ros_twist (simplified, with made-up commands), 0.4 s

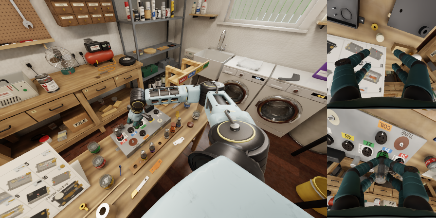R 507 -242 179, 32 3 -95, -32 94 -8, 8, tips 19 -12 130, 19 13 130, -19 14 131, -19 -14 130. L 418 477 131, 27 18 -95, -31 95 9, 50, tips 19 33 131, 19 -33 131, -19 -33 131, -19 33 131. Base. Camera 109 -59 679, 49 -52 -70, -73 -69 0

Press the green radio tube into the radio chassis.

right_twist: {linear: {x: 0.099, y: -0.096, z: -0.045}, angular: {x: 0.01, y: 0.00, z: -0.54}}
right_gripper: {position: 0.000}
right_thumb: {thumb_x: 0.000, thumb_y: 0.000, thumb_z: 0.000}
right_index: {index_x: 0.000, index_y: 0.000, index_z: 0.000}
right_middle: {middle_x: 0.000, middle_y: 0.000, middle_z: 0.000}
right_ring: {ring_x: 0.000, ring_y: 0.000, ring_z: 0.000}
left_twist: {linear: {x: 0.001, y: 0.000, z: 0.000}, angular: {x: 0.00, y: 0.00, z: 0.00}}
left_gripper: {position: 0.050}
left_thumb: {thumb_x: 0.000, thumb_y: 0.000, thumb_z: 0.000}
left_index: {index_x: 0.000, index_y: 0.000, index_z: 0.000}
left_middle: {middle_x: 0.000, middle_y: 0.000, middle_z: 0.000}
left_ring: {ring_x: 0.000, ring_y: 0.000, ring_z: 0.000}
cmd_vel: {linear: {x: 0.000, y: 0.000}, angular: {z: 0.000}}
